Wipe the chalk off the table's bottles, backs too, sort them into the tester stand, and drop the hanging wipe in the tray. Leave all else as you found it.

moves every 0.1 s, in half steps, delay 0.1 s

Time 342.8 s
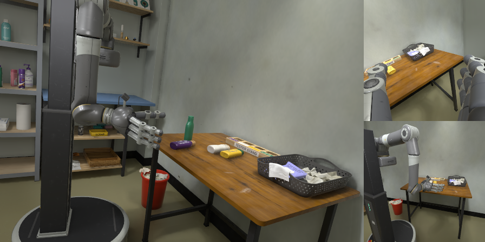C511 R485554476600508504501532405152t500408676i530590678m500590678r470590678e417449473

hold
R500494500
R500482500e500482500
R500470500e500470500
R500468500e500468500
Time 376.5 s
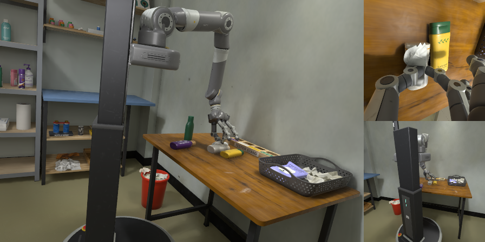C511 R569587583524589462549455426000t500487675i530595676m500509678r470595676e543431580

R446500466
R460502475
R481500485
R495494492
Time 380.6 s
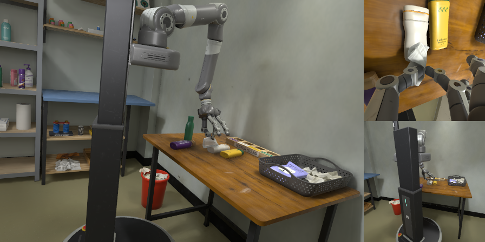C511 R553580574525589462549455425000t500487675i530595676m500509678r470595676e535421584

R397468516502500500500
R390480518502500502500e454480529
R388490518504502504500e456488529
R391498514506502506500
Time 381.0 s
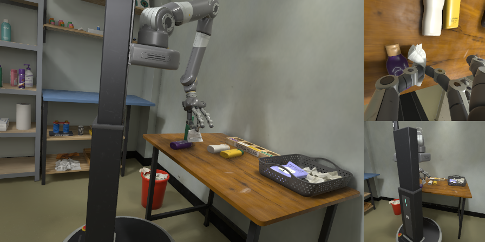C511 R527572578524590464549457425000t500487675i530595676m500509678r470595676e523413590

R397510508506500506500
R410522501506500504500
R436532491506500504500
R461538481504500504500
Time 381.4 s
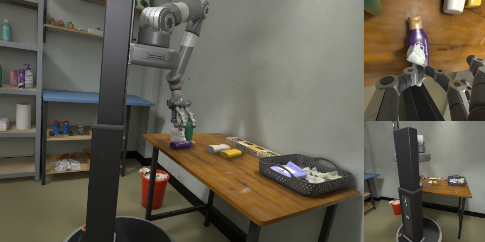C511 R508575580522592468550461423000t500487675i530595676m500509678r470595676e512414599

R486536475
R504530474502500502500
R510520479
R509512487
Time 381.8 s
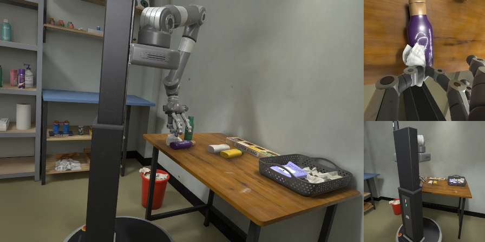C511 R503583575520593470551464422000t500487675i530595676m500509678r470595676e509422603

R504506494
hold
hold
R507508484
